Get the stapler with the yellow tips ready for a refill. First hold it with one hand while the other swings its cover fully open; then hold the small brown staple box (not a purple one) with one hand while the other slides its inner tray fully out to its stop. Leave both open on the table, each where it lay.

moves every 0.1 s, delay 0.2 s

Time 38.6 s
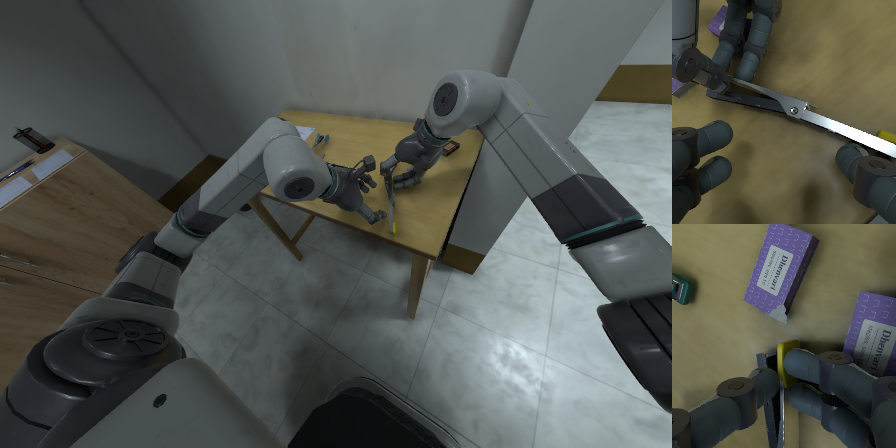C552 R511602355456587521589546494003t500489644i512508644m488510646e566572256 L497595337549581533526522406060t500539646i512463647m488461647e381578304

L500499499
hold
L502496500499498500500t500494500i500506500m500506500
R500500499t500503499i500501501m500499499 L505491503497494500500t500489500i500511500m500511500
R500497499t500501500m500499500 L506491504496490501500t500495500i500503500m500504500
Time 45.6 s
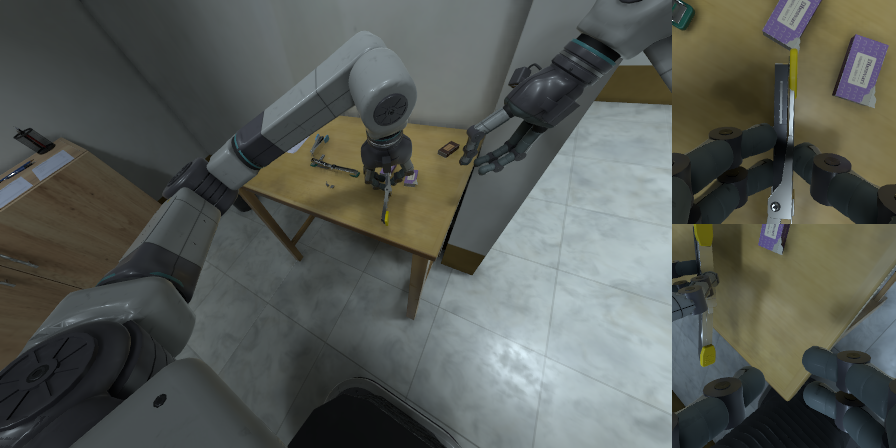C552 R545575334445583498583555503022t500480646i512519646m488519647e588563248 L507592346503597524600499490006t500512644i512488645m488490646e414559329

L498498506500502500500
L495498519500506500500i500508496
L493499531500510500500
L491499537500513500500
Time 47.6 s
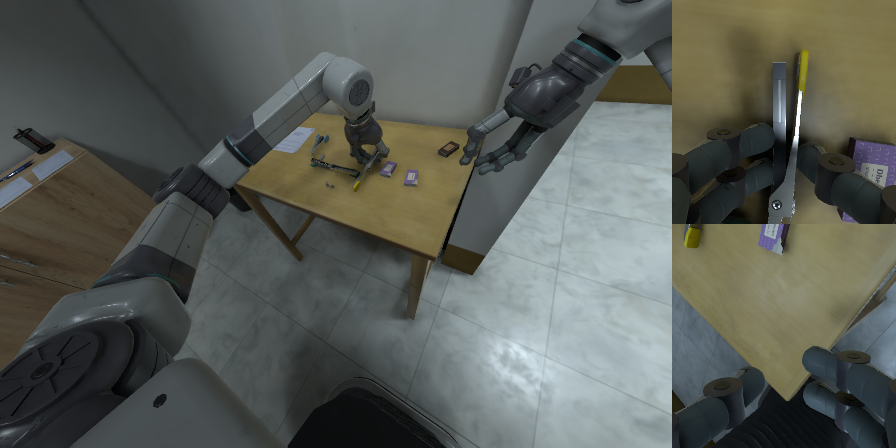C552 R545575334445583498583555503022t500480646i512519646m488519647e588563248 L500603380511597521589500454012t500515645i512485646m488488646e409560327

Lt500507500i500493500m500491500
Lt500508500i500492501
Lt500506501
Li500499501
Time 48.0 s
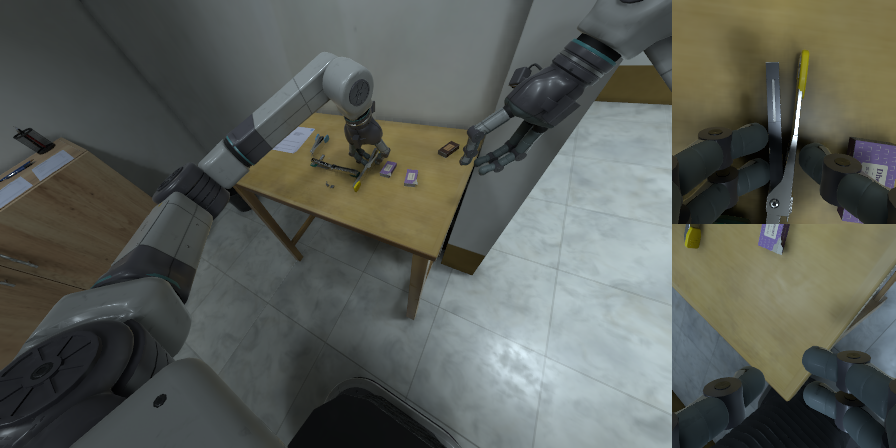C552 R545575334445583498583555503022t500480646i512519646m488519647e588563248 L500603380511597521589500454023t500521645i512480645m488481646e409560327

hold
hold
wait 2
L500494499
L500487499
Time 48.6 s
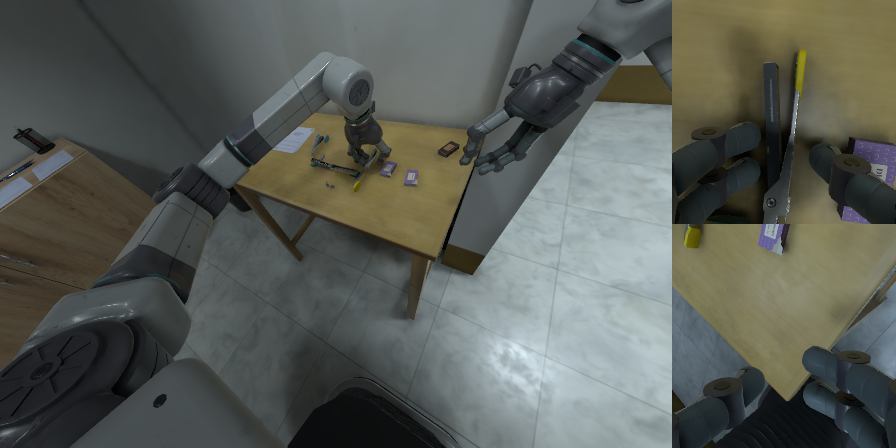C552 R545575334445583498583555503022t500480646i512519646m488519647e588563248 L500603380511597521589500454028t500523645i512478646m488479646e409560327

L501479499i500499500
L502474499
L511475498t500506500i500494500m500494500
L527478499t500507500i500493500m500492500
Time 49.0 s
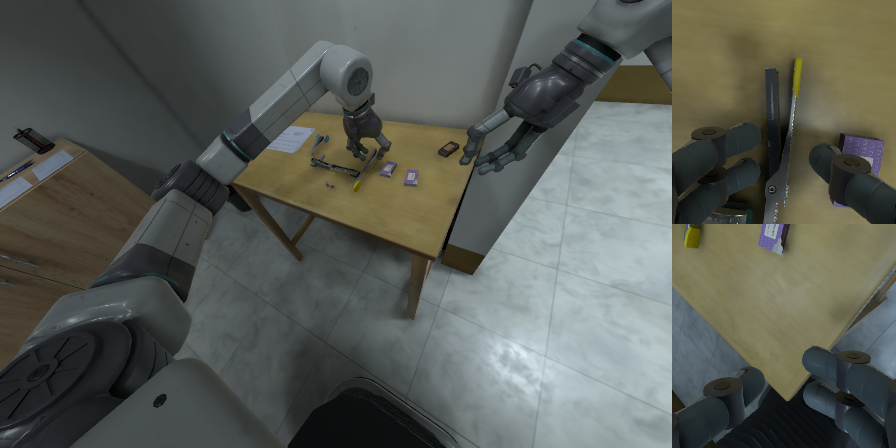C552 R545575334445583498583555503022t500480646i512519646m488519647e588563248 L500597380511597521589499454028t500523645i512478646m488479646e409558328

L541485499500502501500
L548492499498507502500
L551497498497511504500
L551501499497513505500
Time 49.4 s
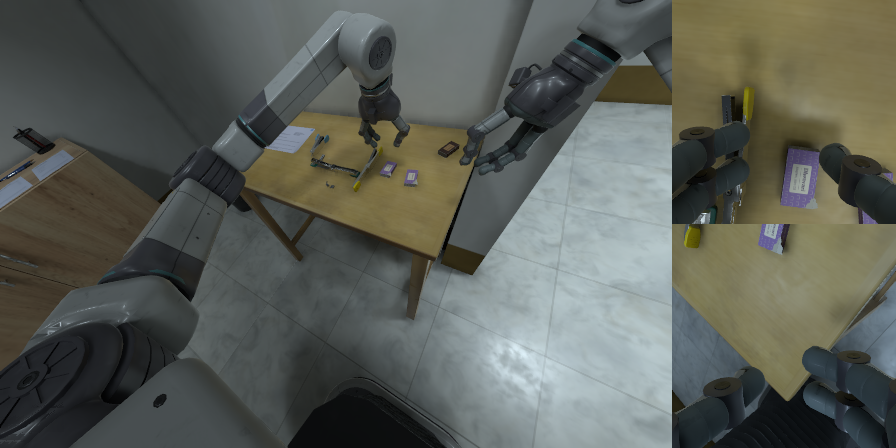C552 R545575334445583498583555503022t500480646i512519646m488519647e588563248 L513590380511597520588500452041t500530646i512472646m488472646e420556331

L551502499496515505500
L551503499496515505500
L548502498497514504500
L541501498497512503500
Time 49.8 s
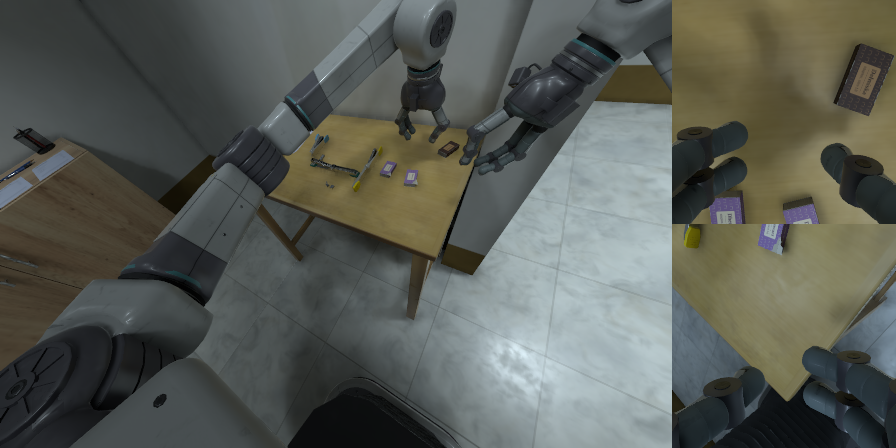C552 R545575334445583498583555503022t500480646i512519646m488519647e588563248 L535591380507599511576502435042t500530645i512471646m488471646e445552331

L526500499498508502500
L511500498500504501500
L501499499
hold
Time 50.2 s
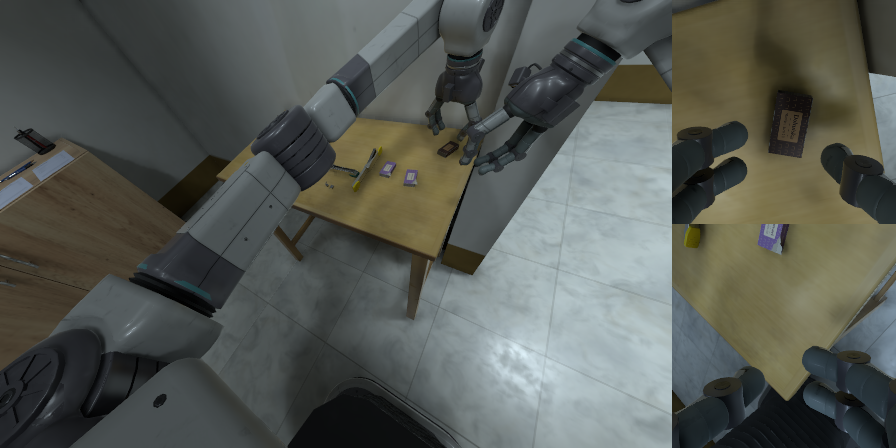C552 R545575334444583498583556503022t500480646i512519646m488519647e588563248 L550592380503600506564503424042t500530645i512471646m488471646e468545325

hold
L499506498500502500500t500499500
L500513498501505500500t500498500i500501500m500501500
L500517499501506500500i500502500m500502500
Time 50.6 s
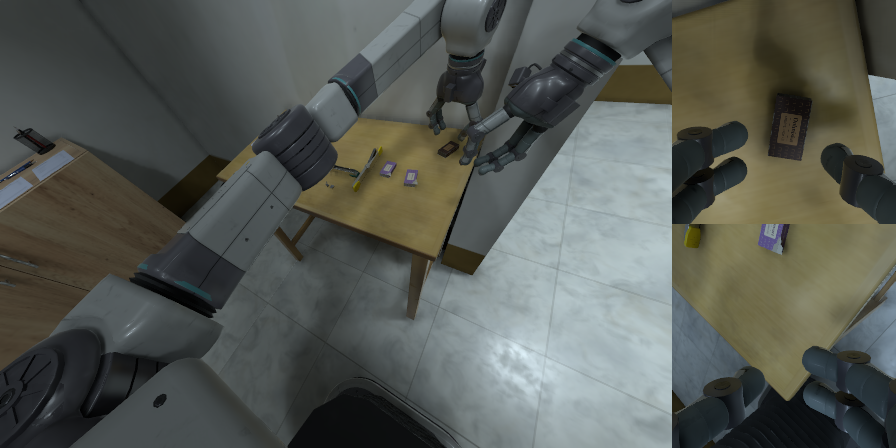C552 R545575334445583498583556503022t500480646i512519646m488519647e588563248 L550592380503600507564503423042t500530645i512471646m488471646e469545325

L500517499501506500500t500498500m500501500
L499514498500504499500t500498500m500501500
L499510498t500499500
L499508499t500498500i500501500m500502500
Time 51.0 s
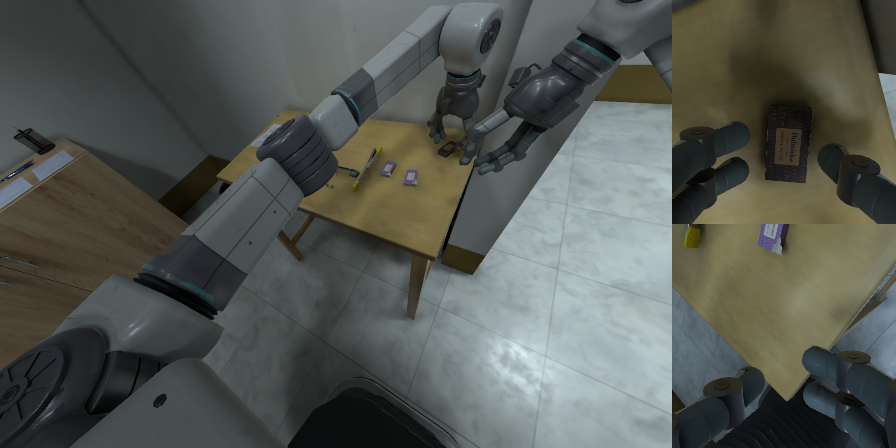C552 R545575334444583498583556503022t500480646i512519646m488519647e588563248 L551600380504600507557504418039t500528645i512473646m488472646e469548324

L499506498t500499500
Lt500498500i500501500m500501500
Lt500501500m500501500
Lt500498500i500502500m500502500
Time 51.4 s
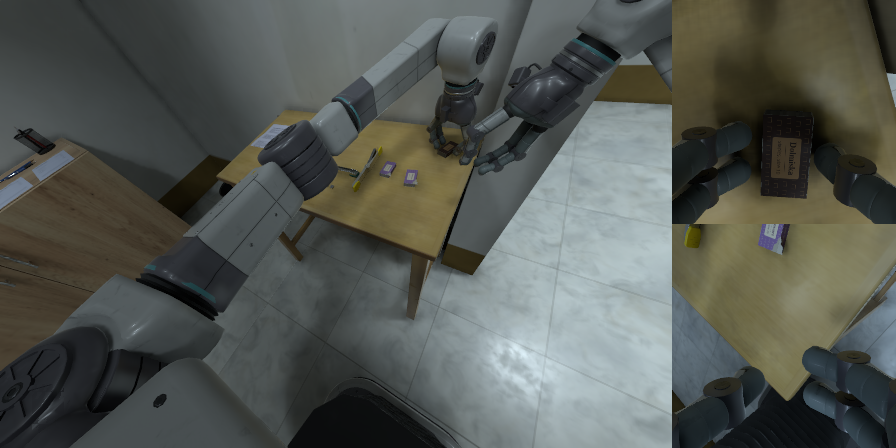C552 R545575334445583498583556503022t500480646i512519646m488519647e588563248 L551604380505600507557503418035t500526645i512474646m488473646e468550325

Lt500496500i500504500m500504500
Li500504500m500504500
L498500499t500496500i500504500m500504500
Lt500496500i500504500m500504500
L498500499501500501500t500496500i500504500m500504500
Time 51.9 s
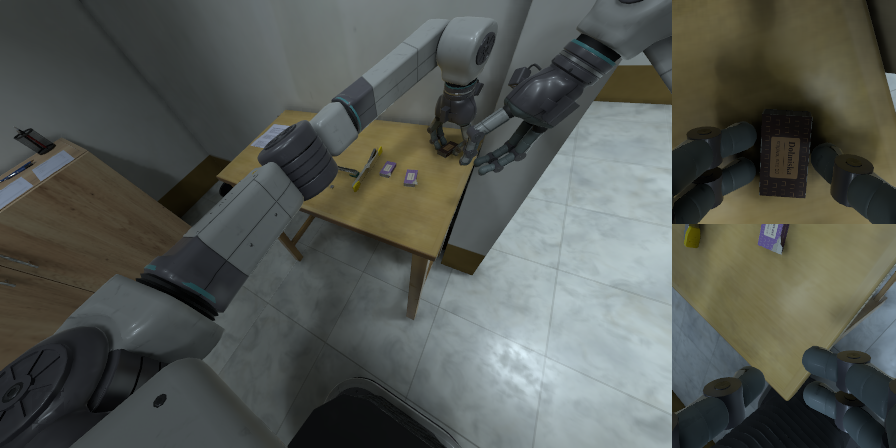C552 R545575334444583498583556503022t500480646i512519646m488519647e588563248 L551604380505600507557503418029t500524645i512477646m488477646e468550325

Lt500495500i500504500m500504500
Lt500499500i500501500m500499500
Lt500498499m500501500
hold
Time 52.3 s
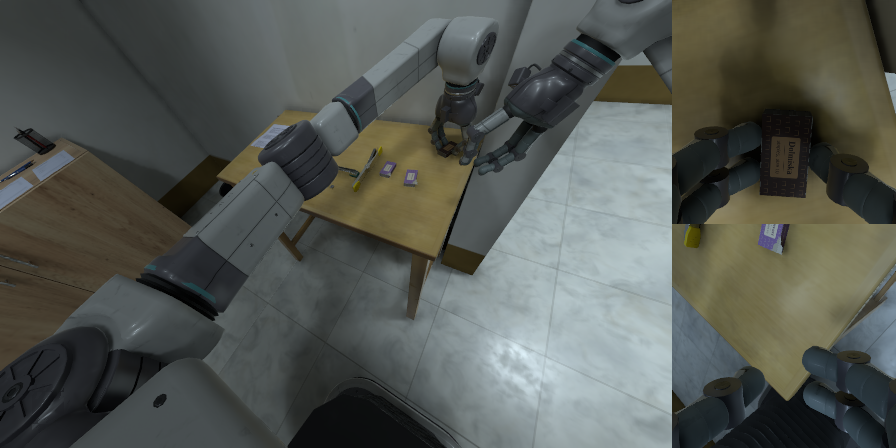C552 R545575334444583498583556503022t500480646i512519646m488519647e588563248 L551604380504600507556503418025t500522646i512480647m488480646e468550325

L498498499t500497499i500502499
L498492499
L498483498
L494472490
